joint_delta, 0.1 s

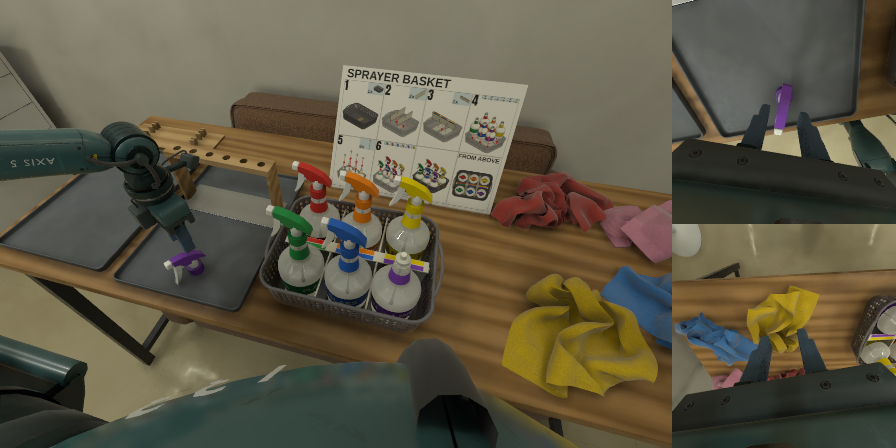R joints 87 89 -80 135 -90 88 -145, 331 -330 1055, 16 3 -99, -19 98 0, 34. L joints 96 74 -119 102 -93 68 3, 402 409 903, -1 0 -100, -42 -91 0, 36. Torso joints 452. Base. Head 15 48. Camera 105 20 1378, 65 17 -74, 26 -97 0

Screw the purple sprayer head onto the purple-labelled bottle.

L463482492482488457508500 B500500500
